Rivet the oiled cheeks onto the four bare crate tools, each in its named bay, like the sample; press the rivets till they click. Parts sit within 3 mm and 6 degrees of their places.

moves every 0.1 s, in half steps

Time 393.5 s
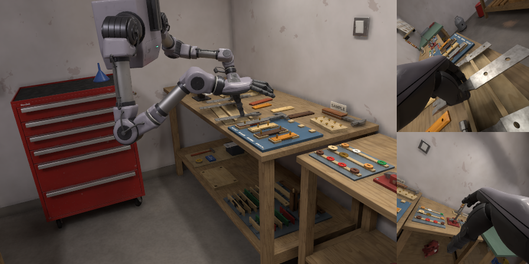C521 R544580521555583510583444501096t515488623i526605624m505606625r484606622l460602603e431598526 L541625704500600500477499597018t515470624i522437625m505438625r489460559l473462554e461555729

L558476416500494500500
L560490412500494500500
L560496412500494500500r500499499l500499498
L560498412
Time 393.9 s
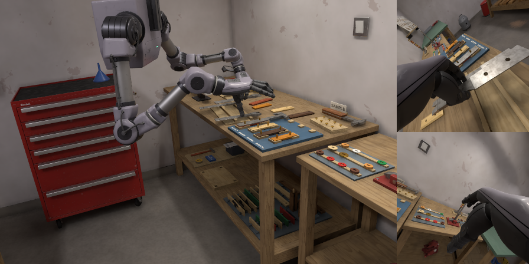C521 R544580521555583510583444501096t515488623i526605624m505606625r484606622l460602603e431598526 L553622687499600500473500596018t515470624i522437625m505438625r488459557l473461552e469573714

L562498411499496498500
L561498414499494498500t502475491r500499499l500499499
L560498412500494500500
L559498413502496499500
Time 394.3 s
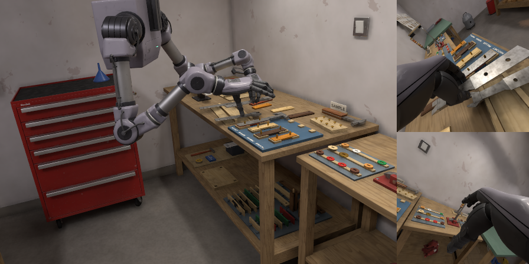C521 R544580521555583510583444501096t515488623i526605624m505606625r484606622l460602603e431598526 L565622668499600500469500595018t514470624i522437625m505438625r488457556l472460551e481584692

L560496412502496499500
L560496412500494500500
L559496415500494500500
L559498415499494498500
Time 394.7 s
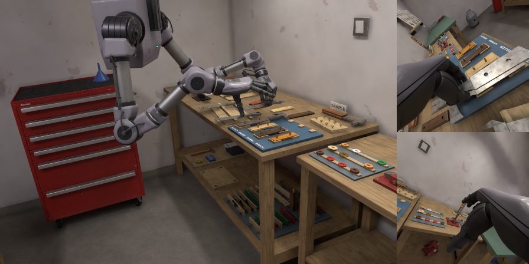C521 R544580521555583510583444501096t515488623i526605624m505606625r484606622l460602603e431598526 L578622650499600500466500594018t514470624i522437625m505437625r488457556l472460550e494586670

L559498415501496497500
L553496424502496499500
L541494441
L524496467500498500500
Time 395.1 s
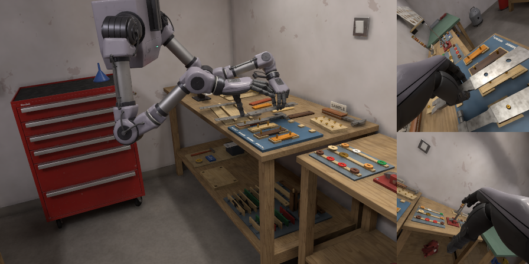C521 R545580521556583510583444501096t515488623i526605624m505606625r484606622l460602603e431598526 L588622634499600500463500593018t514470624i522437625m505437625r488457556l472460550e503581655

L509498487
hold
hold
hold
